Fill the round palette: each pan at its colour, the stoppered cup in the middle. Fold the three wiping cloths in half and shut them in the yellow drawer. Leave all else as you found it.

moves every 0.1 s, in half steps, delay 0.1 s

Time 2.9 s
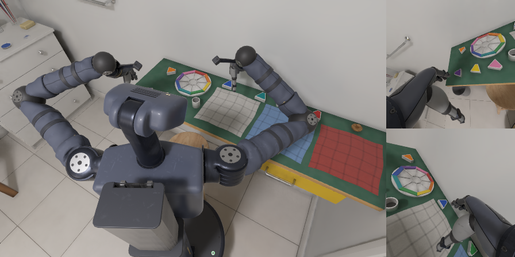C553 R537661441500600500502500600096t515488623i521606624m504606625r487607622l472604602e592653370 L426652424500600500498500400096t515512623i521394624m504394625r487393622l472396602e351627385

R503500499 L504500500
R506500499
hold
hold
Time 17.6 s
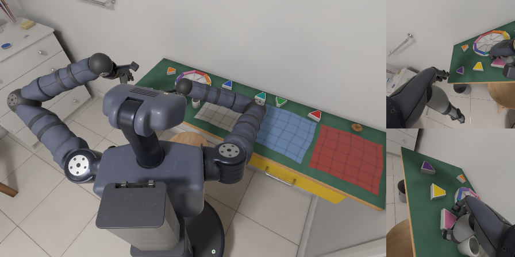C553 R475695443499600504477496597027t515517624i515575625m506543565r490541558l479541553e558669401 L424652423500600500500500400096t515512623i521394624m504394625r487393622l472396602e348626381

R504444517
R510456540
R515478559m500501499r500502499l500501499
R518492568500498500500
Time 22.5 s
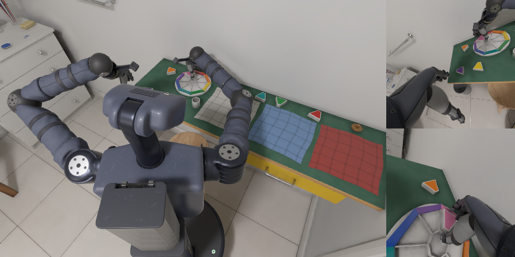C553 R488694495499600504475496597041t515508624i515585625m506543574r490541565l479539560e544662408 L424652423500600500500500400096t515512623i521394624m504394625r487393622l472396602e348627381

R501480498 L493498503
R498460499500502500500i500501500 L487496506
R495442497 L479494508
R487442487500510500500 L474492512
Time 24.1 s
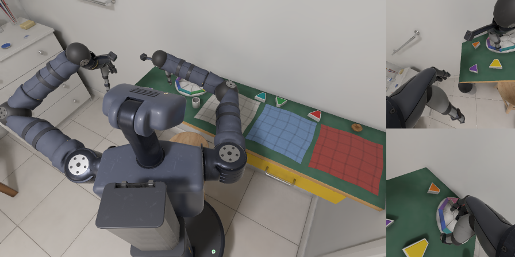C553 R466680470501600504542496591042t515507624i515586625m506543574r490540566l479539560e528653412 L404647432500600500500500400096t515512623i521394624m504394625r487393622l472396602e340632372

R461500457498532499500e450472501 L474492512e493502489
R461502457500532500500e449470498 L474492512e492498486
R463504458500534500500e448470496 L472492511e493502489
R470516465498528499500e458474495 L474494512
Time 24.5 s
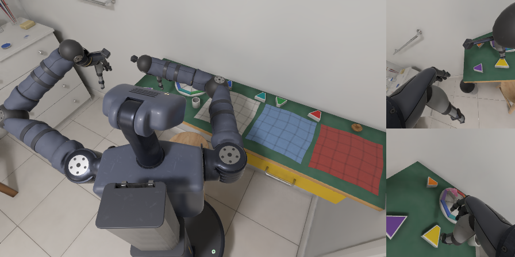C553 R458681461502600504563496578042t515507624i515586625m506543574r490540566l479539560e518647412 L398645435500600500500500400096t515512623i521394624m504394625r487393622l472396602e338632369

R482540479498516499500e476484497 L476494511
R493548493e494494498 L482496510
R499538497499502502500e500498500 L489496507
R501520498e500496500 L493498503
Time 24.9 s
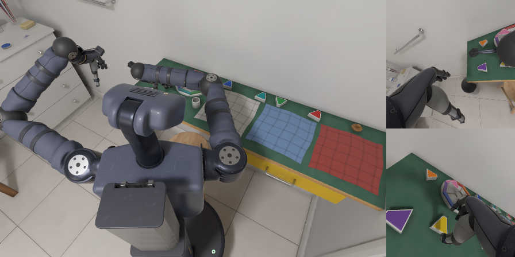C553 R455688457503600503571496571042t515507624i515586625m506543574r490540566l479539560e512643412 L394644437500600500500500400096t515512623i521394624m504394625r487393622l472396602e337633368

hold
R500500500
hold
hold
R502508501
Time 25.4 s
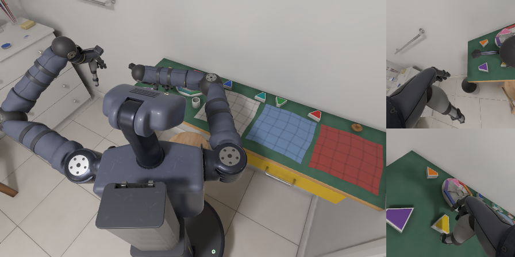C553 R455690456502600503571497570042t515507624i515586625m506543574r490540566l479539560e512642411 L393644437500600500500500400096t515512623i521394624m504394625r487393622l472396602e337633367

R502518501
R499526502
R499526502
R502522501
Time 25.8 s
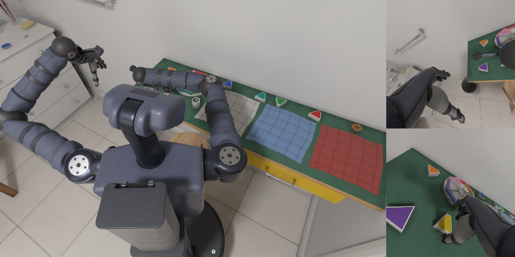C553 R455694457502600502571497570042t515507624i515586625m506543574r490540566l479539560e512644412 L393644437500600500500500400096t515512623i521394624m504394625r487393622l472396602e337633367

R502516501
R500508500
hold
hold
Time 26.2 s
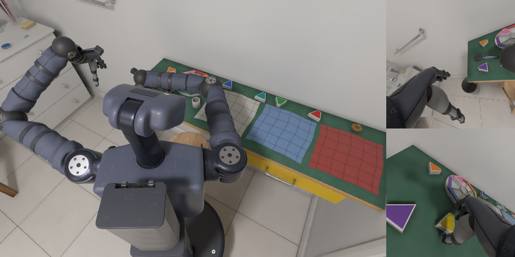C553 R455697457502600502571497570042t515507624i515586625m506543574r490540566l479539560e512647412 L393644437500600500500500400096t515512623i521394624m504394625r487393622l472396602e337633367

Rt500504500i500496500
Rt500505500i500495500
Rt500505500i500495500
Rt500504500i500495500
Rt500504500i500495500
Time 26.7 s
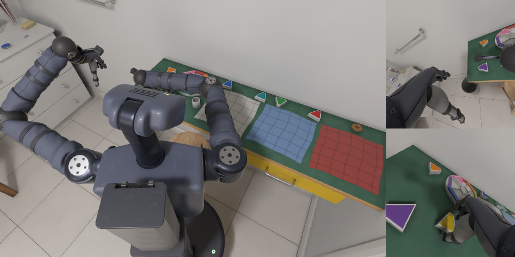C553 R455697457502600502571497571035t515512624i515581625m506543574r490540566l479539560e512647412 L393644437500600500500500400096t515512623i521394624m504394625r487393622l472396602e337633367

Ri500495500
Rt500504500i500495500
Rt500499500i500495500
Rt500502500i500497500
Rt501507499i501493499m500500498r500500499l500500498
Rt501513498i501489498m500500497r500500497
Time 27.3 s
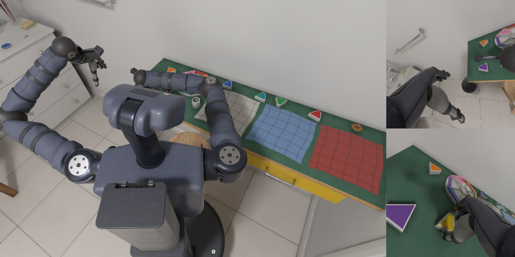C553 R455697457502600502571497570030t515514624i515575626m506543574r490540566l479539560e512647412 L393644437500600500500500400096t515512623i521394624m504394625r487393622l472396602e337633367

Rt501514498i501488497m500500497l501500497
Rt501514498i501487497m500500497r500500497
Rm500500497r500500497l501501497
Rt501514498m500500497r500500497
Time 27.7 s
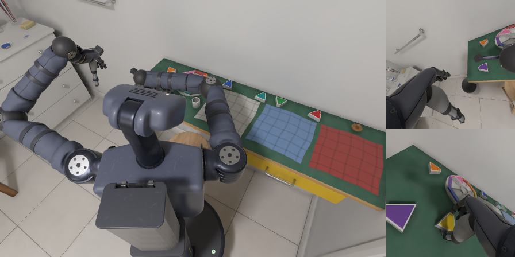C553 R455697457502600502571497570028t515516624i515574625m506543570r490540562l479539556e512647412 L393644437500600500500500400096t515512623i521394624m504394625r487393622l472396602e337633367

Rm500500497r500500497l500500498
Ri502487498m500500497r500501497l500500498
R500496500
R500484500m500500497r500501498l500501498
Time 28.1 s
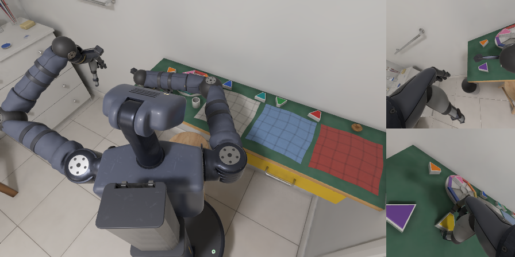C553 R455697457502600502571497571028t515516624i515574625m506544566r490541558l479540553e512647412 L393644437500600500500500400096t515512623i521394624m504394625r487393622l472396602e337633367

R500468500
R504446500500496500500
R511434502500490500500m500501499r499501499l500501499e517446496
R520450506500480500500e535446496
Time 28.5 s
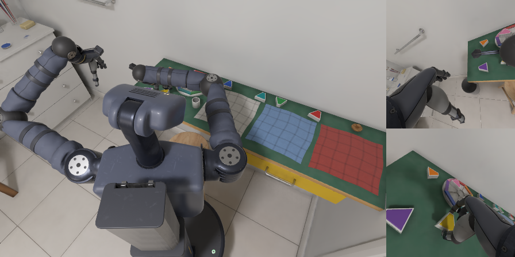C553 R455689457502600502569497572028t515516624i515574625m506544563r490541557l479541552e513643412 L393644437500600500500500400096t515512623i521394624m504394625r487393622l472396602e337633367

R527478510500470500500e552466497
R532496513500466500500
R534498514500464500500
R533498511500464500500 L500498500
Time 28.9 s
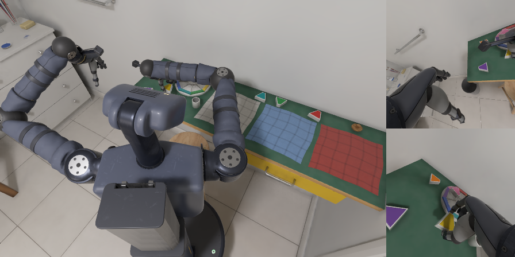C553 R461684459502600503552496585028t515516624i515574625m506545563r490542556l478542551e522635411 L393644437500600500500500400096t515512623i521394624m504394625r487393622l472396602e337633367

R531498510500464500500
R531500510500466500500
R532500513500466500500
R532500513499464502500
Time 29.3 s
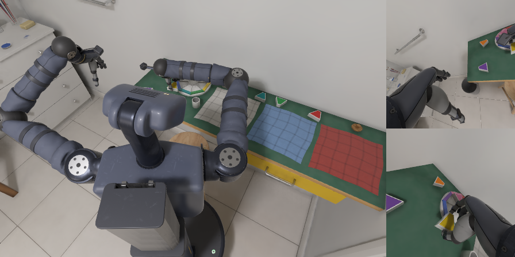C553 R468684462501600503528496596028t515516624i515574625m506545563r490542556l478542551e536636410 L393644437500600500500500400096t515512623i521394624m504394625r487393622l472396602e337633367

R532498513499464502500
R533500511502466501500
R533500511502466501500
R532500513500466500500
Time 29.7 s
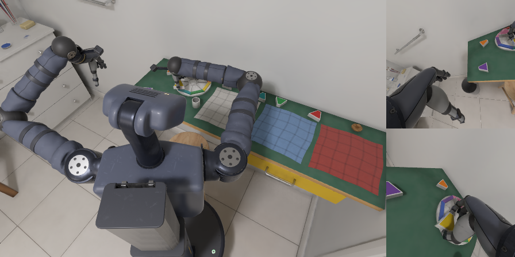C553 R475684465500600504501496600028t515516624i515574625m506545563r490542556l478542551e548638407 L393644437500600500500500400096t515512623i521394624m504394625r487393622l472396602e337633367

R532498513500466500500
R532498513500464500500
R533500511500464500500
R533502511499466502500
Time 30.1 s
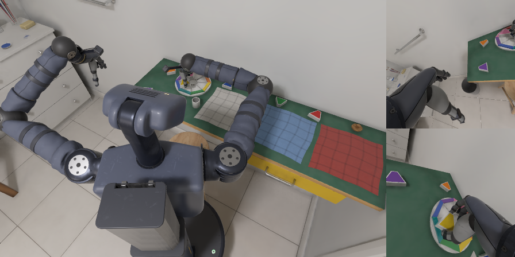C553 R482684468499600504475496597028t515516624i515574625m506545563r490542556l478542551e558641403 L393644437500600500500500400096t515512623i521394624m504394625r487393622l472396602e337633367

R531500510499466502500
R530500512500464500500
R532500513500464500500
R532498513500464500500
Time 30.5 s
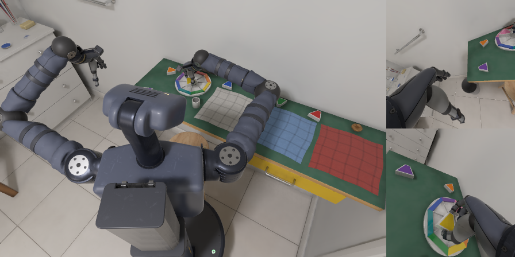C553 R488684470498600503451497587028t515516624i515574625m506545563r490542556l478542551e565644400 L393644437500600500500500400096t515512623i521394624m504394625r487393622l472396602e337633367

R533500511500464500500
R533500511500466500500
R532498513500466500500e505506496
R530500512500464500500
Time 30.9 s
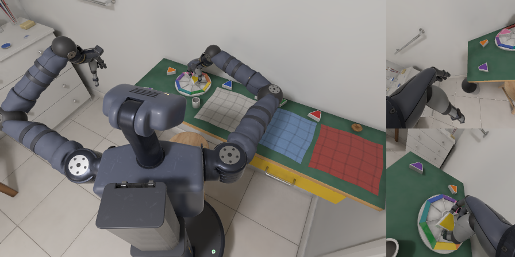C553 R495684473497600502430497571028t515516624i515574625m506545563r490542556l478542551e568647398 L393644437500600500500500400096t515512623i521394624m504394625r487393622l472396602e337633367

R530502512500466500500
R525516509500470500500
R519528507500478500500
R510532504500488500500
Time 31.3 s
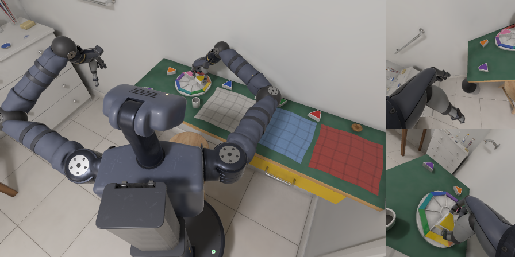C553 R501685475497600502416496555028t515516624i515574625m506545563r490542556l478542551e567650398 L393644437500600500500500400096t515512623i521394624m504394625r487393622l472396602e337633367

R504526500
R500514500
R500504500
hold
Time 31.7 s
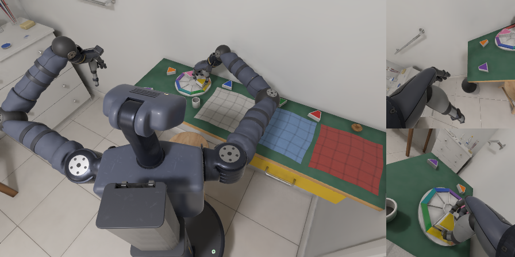C553 R502691476497600501413496550028t515516624i515574625m506545563r490542556l478542551e567653399 L393644437500600500500500400096t515512623i521394624m504394625r487393622l472396602e337633367

hold
R501502498
R503504499
R503508499
R502508501500502500500
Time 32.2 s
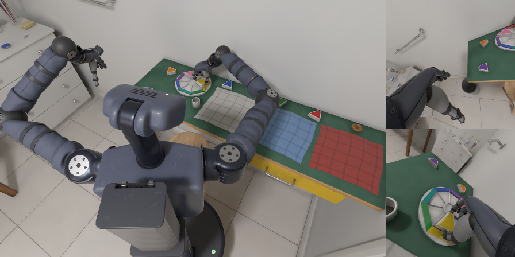C553 R502692476497600501414496550028t515516624i515574625m506545563r490542556l478542551e567654398 L393644437500600500500500400096t515512623i521394624m504394625r487393622l472396602e337633367

R501508498
R501506498
R501506498
hold
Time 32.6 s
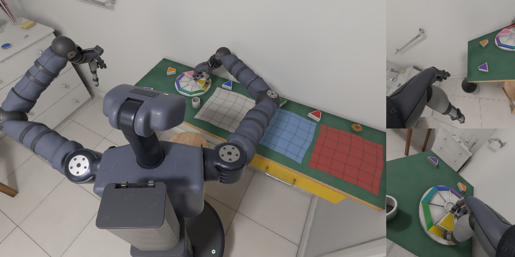C553 R503693476497600501414496551028t515516624i515574625m506545563r490542556l478542551e567654398 L393644437500600500500500400096t515512623i521394624m504394625r487393622l472396602e337633367

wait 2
R503502499t501507499i501493499
R503502499500502500500t500499500i500499500
Rt500498500i500501500
Rt500497500i500502500
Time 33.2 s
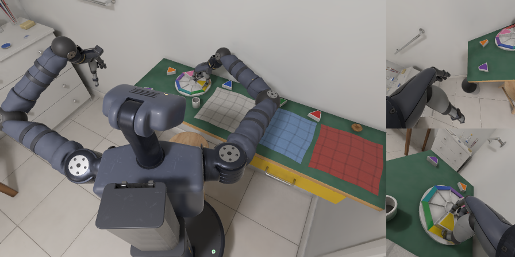C553 R503694476497600501414496552029t515516624i515576626m506545563r490542556l478542551e567655398 L393644437500600500500500400096t515512623i521394624m504394625r487393622l472396602e337633367

R500502500t500496500i500503500
Rt500492500i500507500m500499503r500499502l500499501
Rt500491501m500499506r500499504l500498504
Rt500491501m500500506l500499503
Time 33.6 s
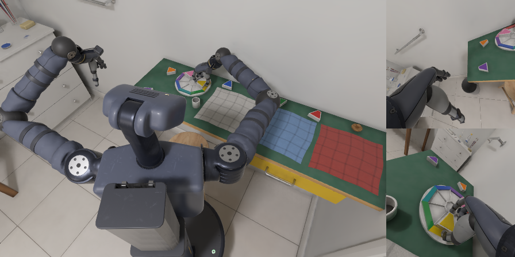C553 R503694476497600501414497552036t515512624i515582626m506544565r490541557l478541552e567655398 L393644437500600500500500400096t515512623i521394624m504394625r487393622l472396602e337633367

Rm500500506r500499506l501499505
Rt500499500m500500505l501499504
Rt500501500m500500504r500500504l501499504
Rr500500502
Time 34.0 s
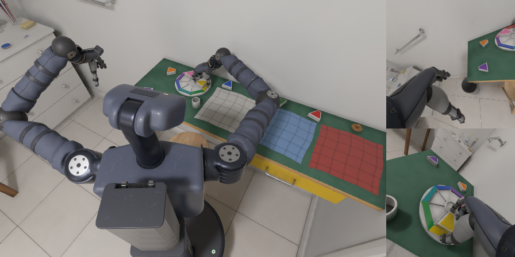C553 R503694476497600501414497552043t515506625i515584626m506543572r490540563l479539557e567655398 L393644437500600500500500400096t515512623i521394624m504394625r487393622l472396602e337633367

Rt500502500
Rm500500501r500500501
Rt500502499
R500490500t500503499
R500476500
R504454498500502500500t500501500
R509434494500506500500e508462495 Le500498500
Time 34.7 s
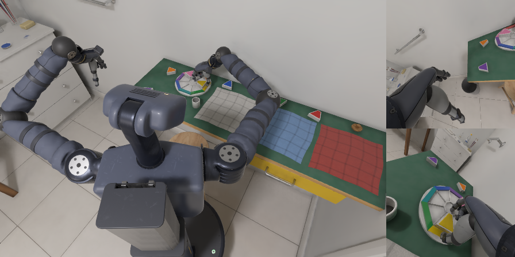C553 R503692476497600501414496552039t515510624i515584626m506544574r490540566l479539559e567654398 L393644437500600500500500400096t515512623i521394624m504394625r487393622l472396602e337633367

R520436487500514500500
R534462476500526500500
R545486470500534500500
R548494469502536501500
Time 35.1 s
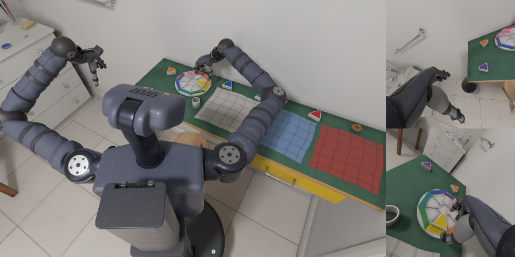C553 R507680473497600502421497561039t515510624i515584626m506544574r490540566l479539559e572647395 L393644437500600500500500400096t515512623i521394624m504394625r487393622l472396602e337633367

R545496470502534501500
R545498470500534500500
R545496470500536500500
R546496468500536500500
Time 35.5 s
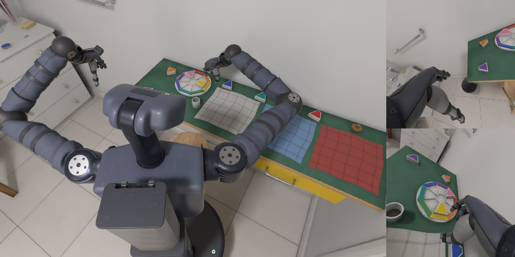C553 R516679467497600504437495577039t515510624i515584626m506544574r490540566l479539559e583646385 L393644437500600500500500400096t515512623i521394624m504394625r487393622l472396602e337633367

R546498468500534500500
R546498468500534500500
R545496470500536500500e526490459
R547496471500536500500
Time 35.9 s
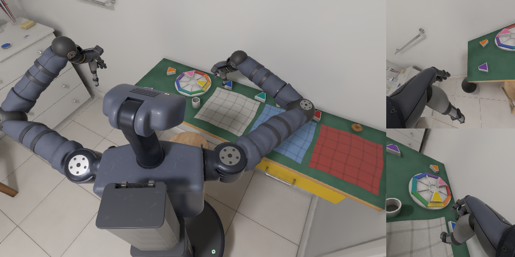C553 R527679459498600505462495592039t515510624i515584626m506544574r490540566l479539559e590646375 L393644437500600500500500400096t515512623i521394624m504394625r487393622l472396602e337633367

R549498472500534500500
R552500474500534500500
R554500478500536500500
R556500479500536500500
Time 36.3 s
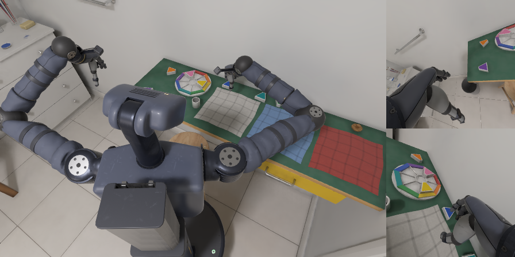C553 R538678453499600506488494599039t515510624i515584626m506544574r490540566l479539559e595645367 L393644437500600500500500400096t515512623i521394624m504394625r487393622l472396602e337633367

R557500481500534500500
R560502484500534500500
R565504487501536498500
R567504491501536498500
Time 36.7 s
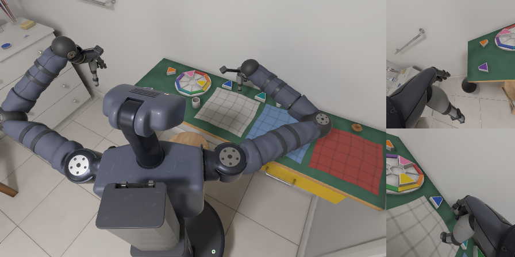C553 R551678449500600506514494599039t515510624i515584626m506544574r490540566l479539559e598646360 L393644437500600500500500400096t515512623i521394624m504394625r487393622l472396602e337633367

R567504491501534498500
R567506491500534500500
R569506492500536500500
R570508494501536498500e503498488
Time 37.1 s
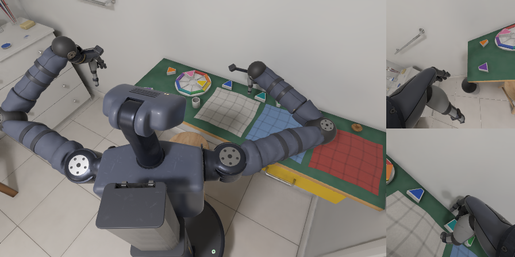C553 R565679447502600507540493591039t515510624i515584626m506544574r490540566l479539559e600647355 L393644437500600500500500400096t515512623i521394624m504394625r487393622l472396602e337633367

R559522500501528498500e502496489
R544544509501518498500e502506497
R526550514e498512506
R513540513e498504503
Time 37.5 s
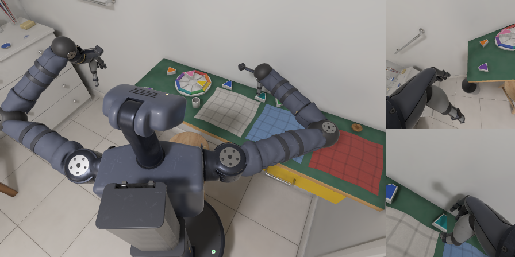C553 R578685447504600507558492581039t515510624i515584626m506544574r490540566l479539559e600647353 L393644437500600500500500400096t515512623i521394624m504394625r487393622l472396602e337633367

R506524506500500500500e500504504
hold
hold
hold
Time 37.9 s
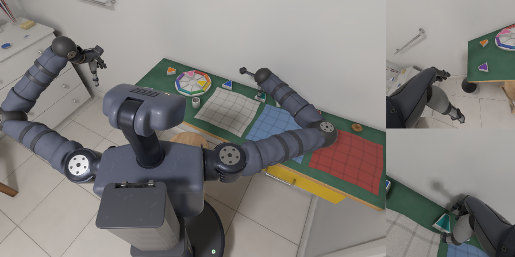C553 R580691449504600506559492581039t515510624i515584626m506544574r490540566l479539559e600648353 L393644437500600500500500400096t515512623i521394624m504394625r487393622l472396602e337633367

R500500500
R500504500
R502510501
R502512501
R501512503
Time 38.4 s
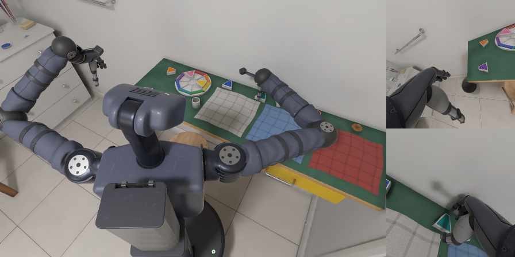C553 R580691449504600506559492581039t515510624i515584626m506544574r490540566l479539559e600649353 L393644437500600500500500400096t515512623i521394624m504394625r487393622l472396602e337633367

R499510502
R499510502497500501500
R500512500
R502512501
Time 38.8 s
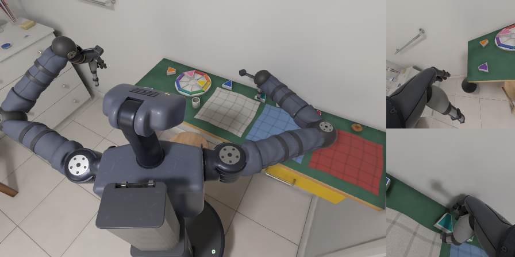C553 R580694450504600506559492581039t515510624i515584626m506544574r490540566l479539559e600649354 L393644437500600500500500400096t515512623i521394624m504394625r487393622l472396602e337633367

R502512501
R502510501
R502508501
hold
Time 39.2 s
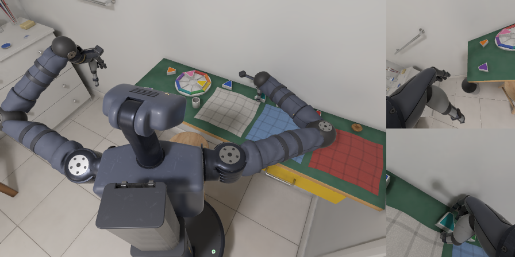C553 R581696450504600505559493581039t515510624i515584626m506544574r490540566l479539559e600650354 L393644437500600500500500400096t515512623i521394624m504394625r487393622l472396602e337633367

hold
hold
Rt500505501i500496500
hold
Rt500504500i500495500
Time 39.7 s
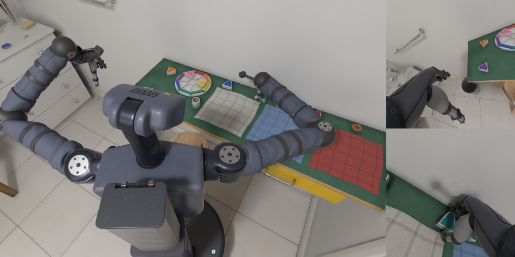C553 R581697450504600505559493581036t515512624i515582626m506544574r490540566l479539559e600650354 L393644437500600500500500400096t515512623i521394624m504394625r487393622l472396602e337633367

Rt500503500i500495500
Rt500503500i500495500
Rt500503500i499499500
Rt500504500i500501500
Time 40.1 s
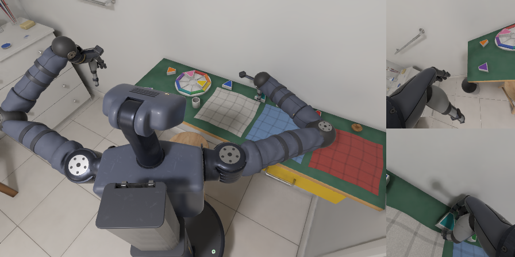C553 R581697450504600505559493581030t515516625i515577626m506544574r490540566l479539559e600650354 L393644437500600500500500400096t515512623i521394624m504394625r487393622l472396602e337633367

Ri500495499m500500499
Rt501507499i501489499m500500497r500500498l500501498
Rt501511498i502485498r500500497l501500497
Rt501512498m500500497r500500497l501500497
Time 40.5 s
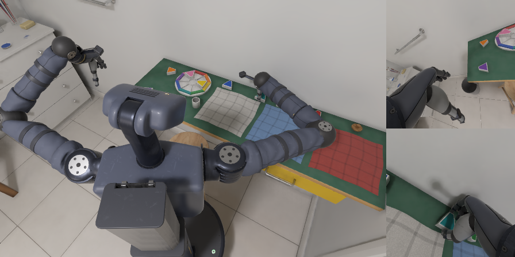C553 R581697450504600505559493581028t515517625i515576625m506544573r490540565l479539559e600650354 L393644437500600500500500400096t515512623i521394624m504394625r487393622l472396602e337633367

Rt501514497i501486497m500500497r500500497l501500497
Rm500500497r500500497
Rm500500497r500500497l500500498
Ri501487498m500500497r500501497l500500498
